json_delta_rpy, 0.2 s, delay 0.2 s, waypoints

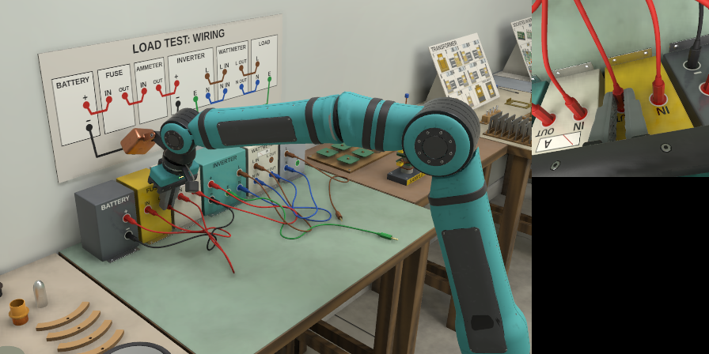R 877 -17 97, 36 -12 -93, 30 95 0, 11. Camera 106 1005 742, 40 -82 -42, -90 -44 0

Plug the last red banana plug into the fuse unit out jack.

{"arm": {"position": {"x": -4.8, "y": 0.9, "z": 4.0}, "rotation": {"roll": 0.3, "pitch": -0.1, "yaw": 0.0}, "grip": 0.22}}
